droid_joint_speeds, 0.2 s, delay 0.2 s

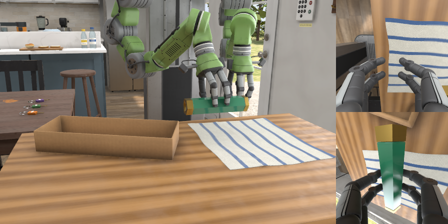R joints -33 -33 66 93 129 127 -17, 432 1 112, 40 14 -90, -91 -1 -41, 39, tips 18 -28 146, 18 27 146, -18 27 146, -18 -27 147. L joints -17 -65 83 99 106 163 -56, 293 136 89, 0 0 -100, 100 1 0, 30, tips 18 23 147, 18 -23 147, -18 -23 147, -18 23 147. Torso joints 704. Base. Camera 1270 -329 340, -94 20 -28, 21 98 0

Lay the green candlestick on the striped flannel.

[-0.06, 0.04, 0.00, -0.05, -0.05, 0.01, 0.04, 0.81, 0.000, 0.000, 0.000, 0.000, 0.000, 0.000, 0.000, 0.000, 0.000, 0.000, 0.000, 0.000, 0.08, -0.01, -0.03, 0.04, 0.04, -0.03, -0.05, 0.76, 0.000, 0.000, 0.000, 0.000, 0.000, 0.000, 0.000, 0.000, 0.000, 0.000, 0.000, 0.000, 0.000, -0.002, 0.068, 0.00]
